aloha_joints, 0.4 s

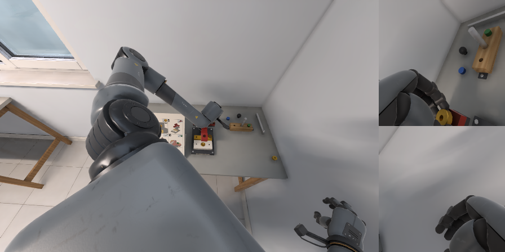R joints -23 48 -26 128 -33 -39 72, 468 -237 1005, 48 0 -88, 88 0 48, 36, tips 17 20 123, 26 73 125, 6 73 124, -13 40 66. L joints 47 80 -91 118 16 -59 96, 507 324 928, -5 19 -98, -97 -25 0, 20, tips 17 -29 123, 25 -66 124, 6 -65 124, -13 -41 58. Torso joints 792. Base. Head 50 55. Camera 96 55 1536, 37 44 -82, 77 -64 0
[0.825, 1.389, -1.584, 2.052, 0.276, -1.036, 1.679, 0.21, 0.017, -0.029, 0.123, 0.025, -0.066, 0.124, 0.006, -0.065, 0.124, -0.013, -0.041, 0.058, -0.403, 0.845, -0.459, 2.240, -0.574, -0.688, 1.254, 0.38, 0.017, 0.020, 0.123, 0.026, 0.073, 0.125, 0.006, 0.073, 0.124, -0.013, 0.040, 0.066, 0.792, 0.000, 0.000, 0.000, 0.877, 0.959]

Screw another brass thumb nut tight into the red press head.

[0.814, 1.461, -1.611, 2.044, 0.172, -0.807, 1.547, 0.22, 0.018, -0.028, 0.123, 0.025, -0.068, 0.124, 0.006, -0.066, 0.124, -0.013, -0.040, 0.059, -0.403, 0.844, -0.459, 2.239, -0.575, -0.687, 1.255, 0.38, 0.017, 0.021, 0.123, 0.026, 0.073, 0.125, 0.006, 0.073, 0.124, -0.013, 0.040, 0.066, 0.793, 0.000, 0.000, 0.000, 0.877, 0.959]
